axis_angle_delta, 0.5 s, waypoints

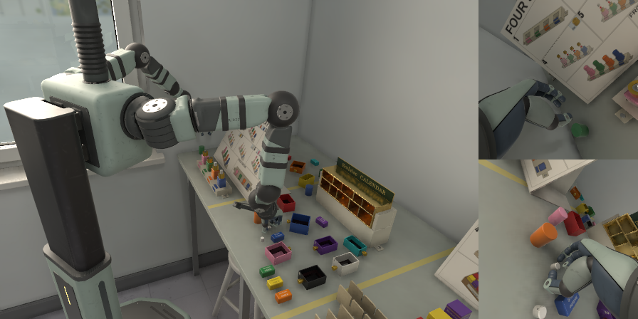R 348 -391 3, -1 -1 -100, 100 0 -1, 12, tips 14 22 90, 14 56 91, 6 37 62, -8 34 55. L 645 137 125, -1 0 -100, -86 50 0, 22, tips 12 -22 104, 20 -57 106, 5 -57 105, -8 -33 56. Base. Camera -420 -781 708, 74 50 -46, 57 -82 2

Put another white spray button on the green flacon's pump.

right position: 0.0 -0.1 -0.1; gripper: 0.2; thumb: 0.0 0.5 0.0; index: 0.0 -0.9 0.0; middle: 0.0 0.0 0.0; ring: 0.0 0.0 0.0
left position: 0.0 0.0 0.0; gripper: 2.2; thumb: 0.0 0.0 0.0; index: 0.0 0.0 0.0; middle: 0.0 -0.1 0.0; ring: 0.0 0.0 0.0
base: 0.0 0.0 0.0
